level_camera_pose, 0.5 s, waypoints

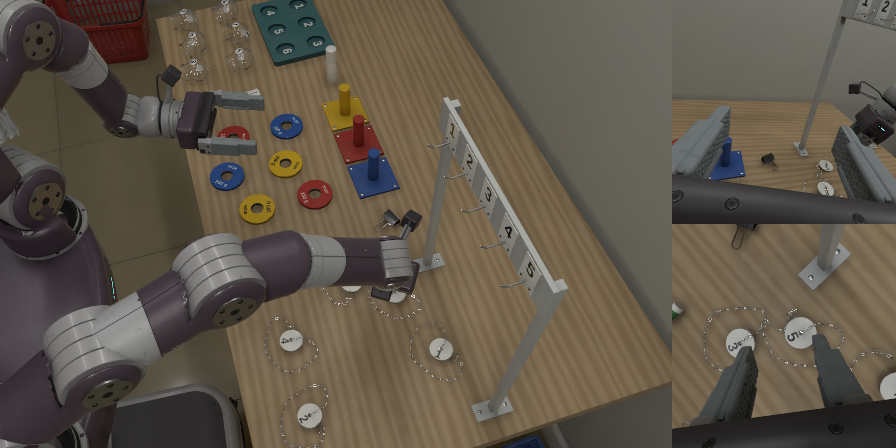R 62 980 547, 5 92 40, 96 7 -28, 52. L -165 802 752, 100 7 -6, -6 -1 -100, 94. Camera 1875, -2 83 56, 100 3 0
R516745387505592540596507472052 L459700438600507494494499400094

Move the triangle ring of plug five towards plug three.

R521755395503591542600501491052
